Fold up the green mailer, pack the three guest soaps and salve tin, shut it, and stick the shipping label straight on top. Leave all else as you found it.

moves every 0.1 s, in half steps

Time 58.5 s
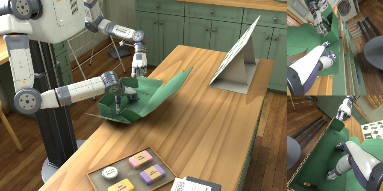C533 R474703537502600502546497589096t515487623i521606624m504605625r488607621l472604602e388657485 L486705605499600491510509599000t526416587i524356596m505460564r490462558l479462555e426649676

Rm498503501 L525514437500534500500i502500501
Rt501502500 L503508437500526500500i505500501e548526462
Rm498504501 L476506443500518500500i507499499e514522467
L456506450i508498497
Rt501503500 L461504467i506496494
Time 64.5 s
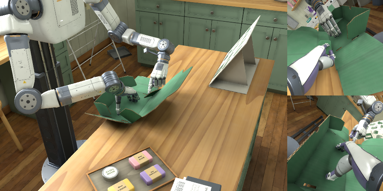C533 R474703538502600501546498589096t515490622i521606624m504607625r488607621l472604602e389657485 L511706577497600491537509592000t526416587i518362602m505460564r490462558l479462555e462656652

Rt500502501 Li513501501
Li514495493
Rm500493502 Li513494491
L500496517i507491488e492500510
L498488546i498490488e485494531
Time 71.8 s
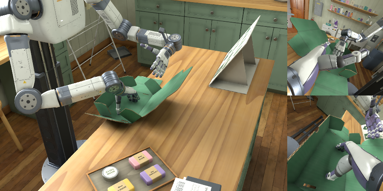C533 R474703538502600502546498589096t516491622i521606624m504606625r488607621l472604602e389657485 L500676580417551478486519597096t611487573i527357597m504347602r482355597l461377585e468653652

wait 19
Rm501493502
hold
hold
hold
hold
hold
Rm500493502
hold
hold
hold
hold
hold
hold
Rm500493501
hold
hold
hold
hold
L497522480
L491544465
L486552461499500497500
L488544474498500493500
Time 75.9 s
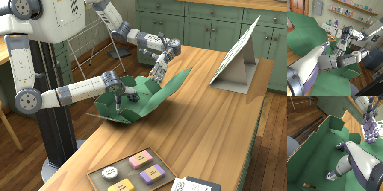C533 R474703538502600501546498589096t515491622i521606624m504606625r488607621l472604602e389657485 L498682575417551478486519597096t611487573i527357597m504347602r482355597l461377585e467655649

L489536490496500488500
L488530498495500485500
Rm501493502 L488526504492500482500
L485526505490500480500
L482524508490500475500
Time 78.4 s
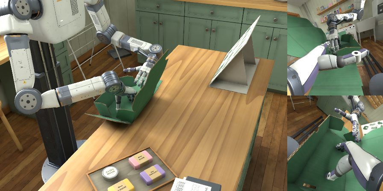C533 R474703538502600501546498589096t515491622i521606624m504606625r488607621l472604602e389657485 L488700576459582459507547588096t611487573i527357597m504347602r482355597l458372577e445659657

Ll509498497
Ll503502504
Ll499506509
Ll496509512
Ll494511513
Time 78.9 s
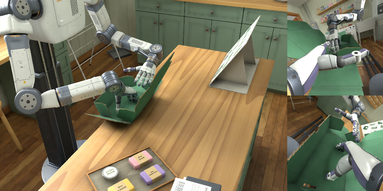C533 R474703538502600501546498589096t515491622i521606624m504606625r488607621l472604602e389657485 L488700576459582459507547588096t611487573i527357597m504347602r482355597l464373580e445659657

Ll494512512
Ll495511510
Ll494507505
Ll495500499
Ll496494492
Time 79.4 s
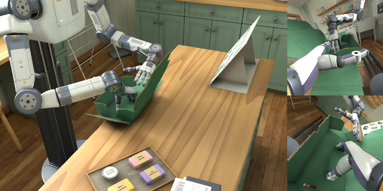C533 R474703538502600501546498589096t515491622i521606624m504606625r488607621l472604602e389657485 L488699576460582458507548587096t611487573i527357597m504347602r482355597l457383591e445659657

Ll500490489
Rt501501500 Ll504489487
Ll509492491
Rt501501501 Ll511499499
Ll509504506
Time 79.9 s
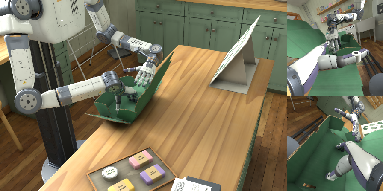C533 R474703538502600502546498589096t516491622i521606624m504606625r488607621l472604602e389657485 L488700576459582459507547588096t611487573i527357597m504347602r482355597l464370576e445659657

Ll502507510
Ll495508511
Ll493509511
Ll494510510
Rm501493502 Ll492504504
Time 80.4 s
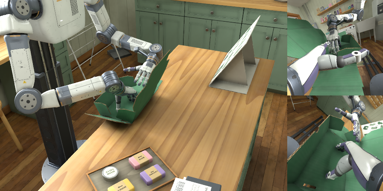C533 R474703538502600501546498589096t515491623i521606624m504606625r488607621l472604602e389657485 L488699576460582459507548587096t611487573i527357597m504347602r482355597l463380589e445659657

Rt501501500 Ll490498496
Ll491498496
Ll494498495
Ll500497495
Ll507496494
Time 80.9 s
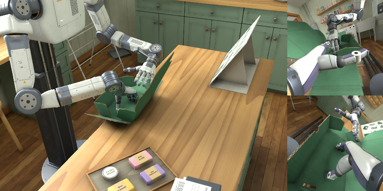C533 R474703538502600501546498589096t516491623i521606624m504606626r488607621l472604602e389657485 L488700576460582459507548588096t611487573i527357597m504347602r482355597l453376582e445659657

Ll512498498
Ll513502504
Ll506502505
Rt500501500 Ll498503506
Rm500493501 Ll492505506
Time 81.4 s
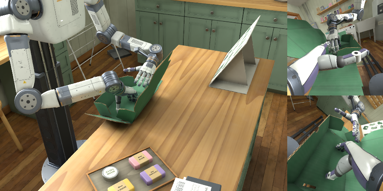C533 R474703538502600502546498589096t516491623i521606624m504606626r488607621l472604602e389657485 L488700576459581459507547588096t611487573i527357597m504347602r482355597l466375583e445659657

Ll493507508
Ll493507507
Ll492505504
Ll491498496
Ll496497495
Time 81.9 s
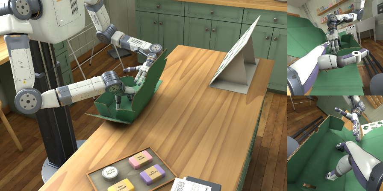C533 R474703538502600501546498589096t515491623i521606624m504606625r488607621l472604602e389657485 L488699576460582459507548588096t611487573i527357597m504347602r482355597l456381590e445659657

Ll503495495
Ll510494494
Ll511494493
Ll509495493
Ll504496493
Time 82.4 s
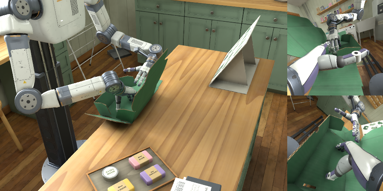C533 R474703538502600501546498589096t516491623i521606624m504606625r488607621l472604602e389657485 L488700576459582459507547588096t611487573i527357597m504347602r482355597l466373580e445659657

Rm500493502 Ll498496494
Ll489498495
Ll491502501
Ll498506508
Ll503506510
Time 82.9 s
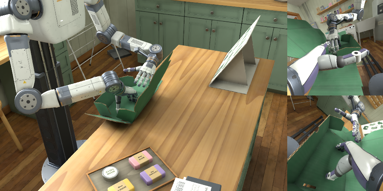C533 R474703538502600501546498589096t516491623i521606624m504606625r488607621l472604602e389657485 L488700576459581459507547588096t611487573i527357597m504347602r482355597l458373579e445659657

Ll505505508
Ll504506508
Ll502508509
Ll498506506
Ll494501500
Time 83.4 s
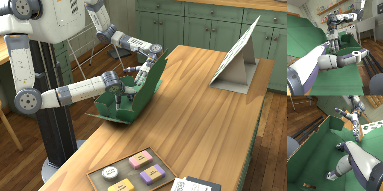C533 R474703538502600501546498589096t515491623i521606624m504606625r488607621l472604602e389657485 L488699576459582459507547588096t611487573i527357597m504347602r482355597l464382591e445659657

Ll491498496
Ll492498496
Ll495497495
Ll500495493
Ll506494493
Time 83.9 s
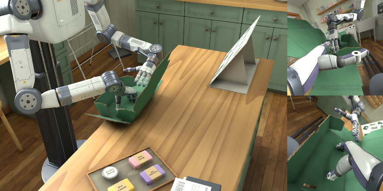C533 R474703538502600501546498589096t515491623i521606624m504606625r488607621l472604602e389657485 L488700576459582459507547588096t611487573i527357597m504347602r482355597l454377583e445659657

Ll511495495
Ll512499501
Ll509503505
Ll501506509
Ll494511512
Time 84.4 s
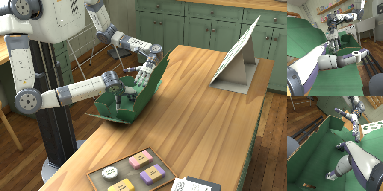C533 R474703538502600501546498589096t515491623i521606624m504606625r488607621l472604602e389657485 L488700576459582459507547588096t611487573i527357597m504347602r482355597l468375583e445659657

Ll494510510
Ll493506505
Rm501494502 Ll491500498
Ll490496493
Ll493494491
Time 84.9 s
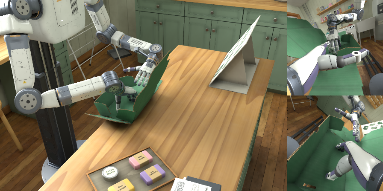C533 R474703538502600501546498589096t516491623i521606624m504606625r488607621l472604602e389657485 L488700576459582459507547588096t611487573i527357597m504347602r482355597l455381588e445659657

Ll499490488
Ll508492492
Ll511496498
Ll514504507
Ll510506508
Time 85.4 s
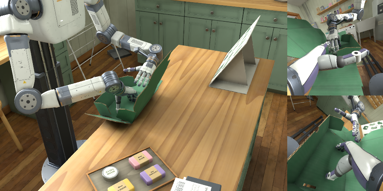C533 R474703538502600502546498589096t516491623i521606624m504606625r488607621l472604602e389657485 L488700576459582459507547588096t611487573i527357597m504347602r482355597l462372578e445659657

Ll506509510
Ll498510511
Ll494509509
Ll493503504
Rm500493501 Ll490497496
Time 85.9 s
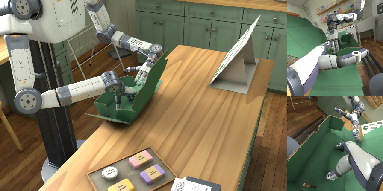C533 R474703538502600502547498588096t516491623i521606624m504607625r488607621l472604602e389657485 L488699576459582459507547588096t611487573i527357597m504347602r482355597l463384593e445659657

Ll490495493
Ll491498496
Ll495497496
Ll502495495
Ll509494494
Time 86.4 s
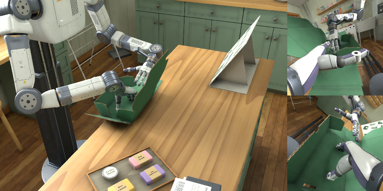C533 R474703538502600501546498589096t515491623i521606624m504606625r488607621l472604602e389657485 L488700576459582459507547588096t611487573i527357597m504347602r482355597l454378585e445659657

Ll511494493
Ll510495493
Ll505496493
Ll499496494
Ll491498495
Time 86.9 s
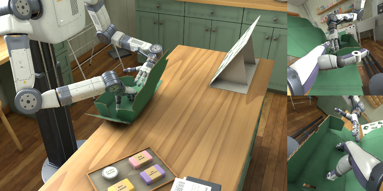C533 R474703538502600501546498589096t515491623i521606624m504606625r488607621l472604602e389657485 L488700576459582459507547588096t611487573i527357597m504347602r482355597l467371578e445659657

Ll489499497
Ll489501500
Ll490503502
Ll496506507
Ll504507511
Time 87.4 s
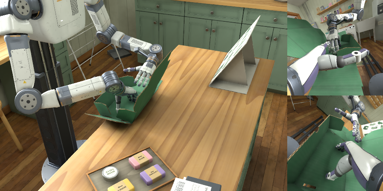C533 R474703538502600501546498589096t515491623i521606624m504606625r488607621l472604602e389657485 L488700576459582459507547588096t611487573i527357597m504347602r482355597l451374579e445659657

Rm500494502 Ll514507512
Ll516508510
Ll513503504
Ll506497496
Ll498496494
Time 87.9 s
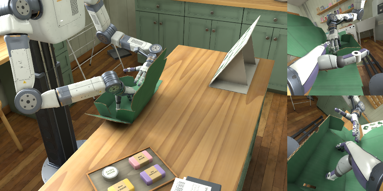C533 R474703538502600501546498589096t515491623i521606624m504606625r488607621l472604602e389657485 L488700576459582459507547588096t611487573i527357597m504347602r482355597l469380589e445659657

Ll490497495
Ll489496494
Ll489496494
Ll490499497
Rm501494502 Ll494502501
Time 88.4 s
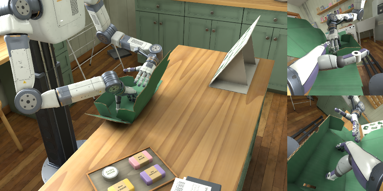C533 R474703538502600501546498589096t515491623i521606624m504606625r488607621l472604602e389657485 L488700576459582459507547588096t611487573i527357597m504347602r482355597l454374580e445659657

Ll502504507
Ll511504508
Ll514504507
Ll515505506
Ll508500500
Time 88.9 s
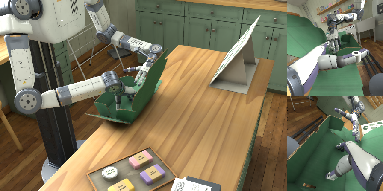C533 R474703538502600502546498589096t516491623i521606624m504606626r488607621l472604602e389657485 L488700576459582459507547588096t611487573i527357597m504347602r482355597l467380589e445659657

Ll501497496
Ll492497495
Rm500494501 Ll490497495
Ll489497494
Ll489499496
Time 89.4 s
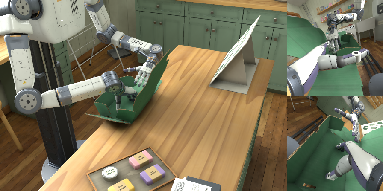C533 R474703538502600501546498589096t516491623i521606624m504606625r488607621l472604602e389657485 L488700576459582459507547588096t611487573i527357597m504347602r482355597l459376582e445659657

Ll492501500
Ll499504506
Ll508502505
Ll514503506
Ll514504506
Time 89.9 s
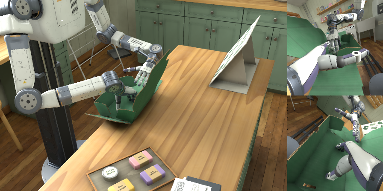C533 R474703538502600501546498589096t516491623i521606624m504606625r488607621l472604602e389657485 L488700576459582459507547588096t611487573i527357597m504347602r482355597l460377586e445659657

Ll511504504
Ll506501501
Ll496498497
Ll489495494
Ll489496494
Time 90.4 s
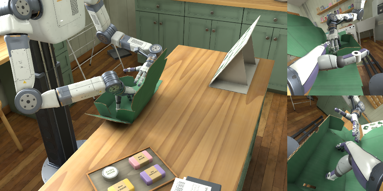C533 R474703538502600501546498589096t516491623i521606624m504606625r488607621l472604602e389657485 L488700576459582459507547588096t611487573i527357597m504347602r482355597l464378586e445659657

Ll489497494
Ll490499495
Ll495501499
Ll504503504
Rm500493502 Ll513505509
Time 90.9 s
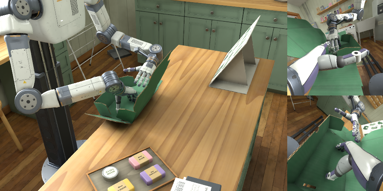C533 R474703538502600501546498589096t516491623i521606624m504606625r488607621l472604602e389657485 L488700576459582459507547588096t611487573i527357597m504347602r482355597l452376580e445659657

Ll514502506
Ll513502504
Rt500501500
Ll500501501
Ll491499498
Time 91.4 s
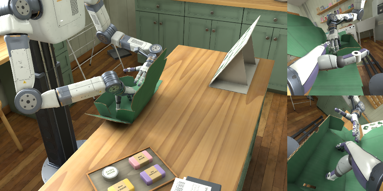C533 R474703538502600501546498589096t516491622i521606624m504606625r488607621l472604602e389657485 L488700576459582459507547588096t611487573i527357597m504347602r482355597l468379588e445659657

Ll490497495
Ll490498495
Ll489499495
Ll492500498
Ll499500501
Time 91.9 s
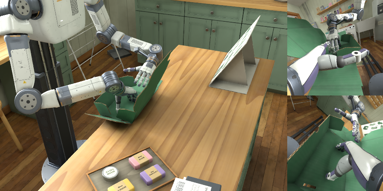C533 R474703538502600502546498589096t515491622i521606624m504606625r488607621l472604602e389657485 L488700576459582459507547588096t611487573i527357597m504347602r482355597l452376581e445659657

Ll509502505
Ll513501505
Ll514503505
R497510497t499513504i500490502m500490501r500492500l500495503 Ll511503504
R497494497t500519502i500484501m500487500r500488500l500491504
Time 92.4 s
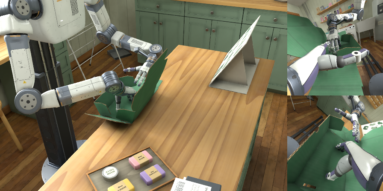C533 R474703538502600501546498589096t515491623i521604625m504606625r488605622l472603603e389657485 L488700576459582459507547588096t611487573i527357597m504347602r482355597l468378587e445659657

R496468494t500518502i500486501m500488500r500488500l500491504e503498497 Ll497501501
R494424492t500511500i500490500m500488500r500488500l500493503 Ll490499497
R489390483500500500500t500506499i500490500m500488500r500488500l500489503 Ll490497495
R477382462503498497500t500501500i500496500m500488500r500490500l500490502 Ll490498495
R463398438510498497500t500502500i500496500m500495500r500495500 Ll490498494
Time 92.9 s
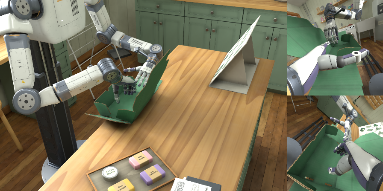C533 R471685534502600501546498589058t515511624i521584626m504585625r488584621l472586609e389654480 L488700576459582459507547588096t611487573i527357597m504347602r482355597l458377584e445659657

R449426410515498493500i500499500m500501500r500497500 Ll493498496
R442450394520496492500t501518498i500490499m500497499r500499500e406454437 Ll500501502
R437462384522496491500t500500499i500500499m500499500e393446443 Ll510501505
R437468384522496491500t501514498i500492499m500493499e396442452 Ll513501505
R437480380523496489500t499492500i500503500m500499500e399440462 Ll514502504
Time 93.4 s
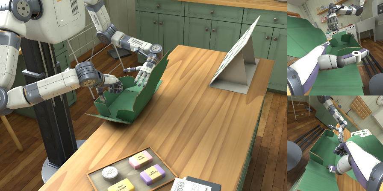C533 R458671510509598516543482588047t516518624i521579625m504581625r488582621l472584609e368642465 L488700576459582459507547588096t611487573i527357597m504347602r482355597l461376584e445659657

R437494378525496490500e411450477 Ll510504505
R440510377526496488500t499491501 Ll504501501
R443522375526496488500 Ll493496495
R445536381523496489500 Ll490497496
R451554393520498492500 Ll489497496
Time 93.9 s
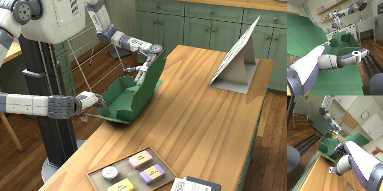C533 R444673482517592536537460584053t515512624i521581625m504581625r488582621l472584609e352634462 L488700576459582459507547588096t611487573i527357597m504347602r482355597l463376584e445659657

R469586434507498498500 Ll489499495
R488604474494498504500 Ll490499495
R500580500 Ll494498495
Ll502496495
Ll510494494
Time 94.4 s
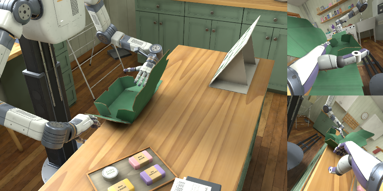C533 R440690474517591537536459584054t515512624i521581625m504581625r488582621l472584609e355638465 L489700576459582459507547588096t611487573i527357597m504347602r482355597l452374580e445659657

Ll511495494
Ll511497497
Ll507500500
Ll503502504
Ll497506509
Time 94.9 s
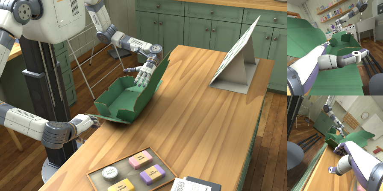C533 R440690474517591537536459584054t515512624i521581625m504581625r488582621l472584609e355638465 L488700576459582459507547588096t611487573i527357597m504347602r482355597l467371577e445659657

Ll494508510
L497500501l493509510
Ll493508508
Ll493507506
Ll495503502
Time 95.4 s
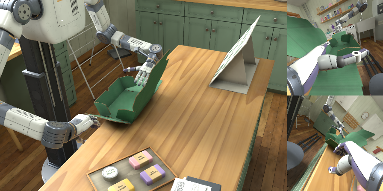C533 R440690474517591537536459584054t515512624i521581625m504581625r488582621l472584609e355638465 L488699576459582459507547588096t611487573i527357597m504347602r482355597l457382590e445659657

L500504500l498498497
Ll503493492
R504500506 Ll508490490
R510500525 L497504497502498501500l510490488
R516500544 L494504498500496500500l508494492
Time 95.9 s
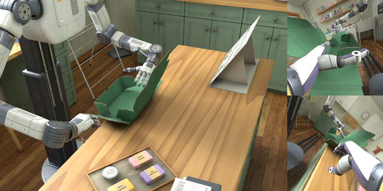C533 R440690475517591537536459584054t515512624i521581625m504581625r488582621l472584609e355639466 L488700576459582459507547588096t611487573i527357597m504347602r482355597l461373580e445659657

R520496556500502500500 L494506498500496500500l506500500
R523486559 L496506499501496498500l499503505
R526470558 L498504499l492505507
R528458559m500501501 L497504501502498501500l491505506
R527454561 Ll491505505
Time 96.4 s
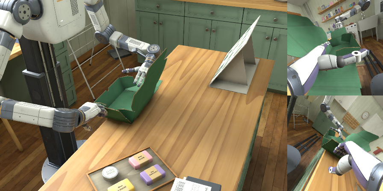C533 R446686488517592537537460584054t515512624i521581625m504581625r488582621l472584609e355641468 L487700575462582458505547588096t611487573i527357597m504347602r482355597l462374581e443659657

R528458563 Ll491504503
R531462566 Ll494504503
R531468566 Ll499502502
R529476561 L497506497502498501500l506500500
R521486548 L491510495501492496500l512498499
